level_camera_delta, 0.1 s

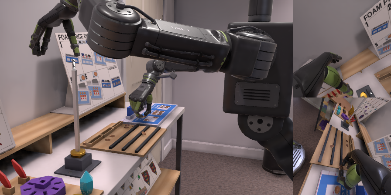R -14 354 1185, 0 100 0, -62 0 -79, 6, tips 18 32 107, 18 60 109, 6 45 65, -10 41 58, -22 41 52. L -252 70 890, 0 100 0, 95 0 -31, 96, tips 15 12 123, 21 -106 124, 4 -106 125, -13 -107 122, -28 -104 102. Base. Camera 395, 0 22 97, 100 -1 0

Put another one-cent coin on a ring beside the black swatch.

R516500552501510499494t500503498i501494497m500500500r500500500l501500500 L500500500500500500500 B500500500
